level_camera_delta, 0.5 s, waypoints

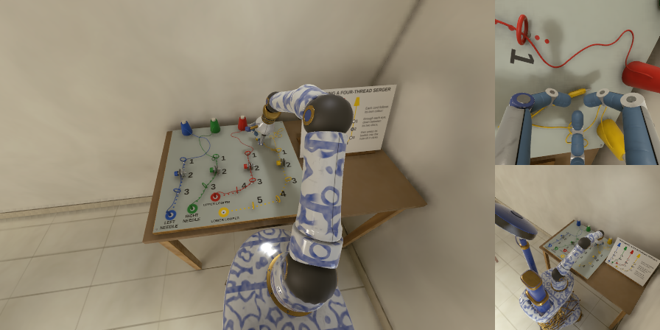R 60 612 665, -18 95 27, 8 -26 96, 22, tips 0 -19 133, 16 9 133, -16 9 133. Base. Head -6 51. Camera 1426, 0 78 62, 100 0 0

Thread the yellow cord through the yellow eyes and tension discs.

R493503493502542523499t500500500i500501500m501499500 E501500
